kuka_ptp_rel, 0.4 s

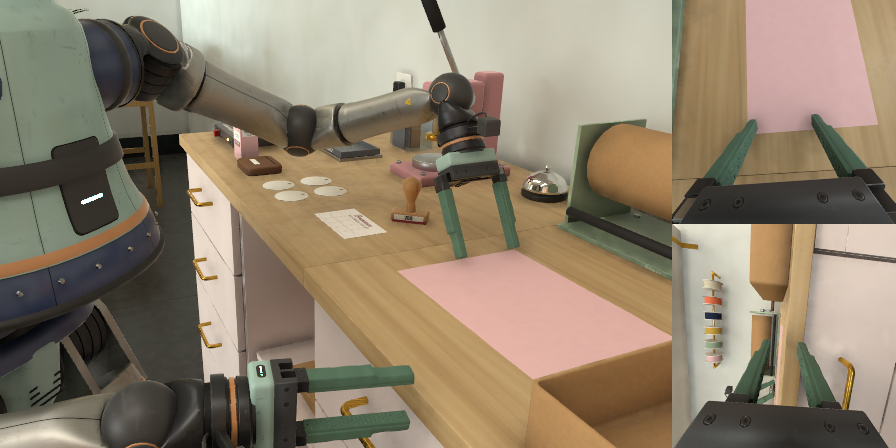R joints 5 19 -26 104 -141 12 71, 533 -60 884, 83 55 -4, -4 -2 -100, 39. L joints 44 48 -27 84 -108 83 -29, 556 317 900, 36 -35 -86, -70 -71 -1, 80. Torso joints 320. Camera 658 -540 1239, -34 87 -35, 93 37 1

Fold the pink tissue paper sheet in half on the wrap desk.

R: PTP_REL {A1 0.51, A2 0.09, A3 -0.66, A4 -0.95, A5 0.46, A6 -1.09, A7 -0.16}
L: PTP_REL {A1 -0.79, A2 -0.31, A3 -0.30, A4 -0.77, A5 -0.28, A6 -1.18, A7 -0.74}
